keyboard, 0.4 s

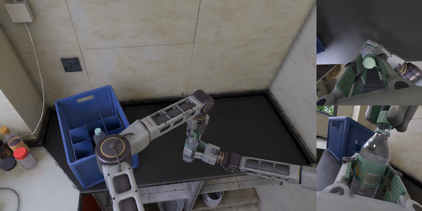R 171 959 580, -92 -1 40, 40 1 92, 55. L 180 853 577, 0 100 0, 93 0 37, 27. Camera 1088, 1 75 67, 100 -1 0

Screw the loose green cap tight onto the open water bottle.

R> x4 L> a1 s2 q30 x27
